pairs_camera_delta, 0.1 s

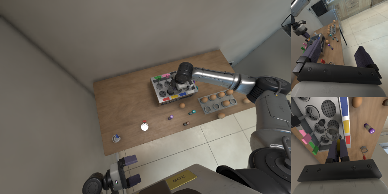R 194 -64 740, 0 34 94, 28 90 -33, 8. L -43 318 512, 94 -20 26, 15 96 23, 94. Base. Camera 901, 0 -34 -94

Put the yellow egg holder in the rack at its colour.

R: position x=+6 y=+5 z=+17 rotation rx=+0.1 ry=-0.1 rz=-0.3 grip=-8 | L: position x=+0 y=+0 z=+0 | base forward=+0 left=+0 turn_left=+0.0
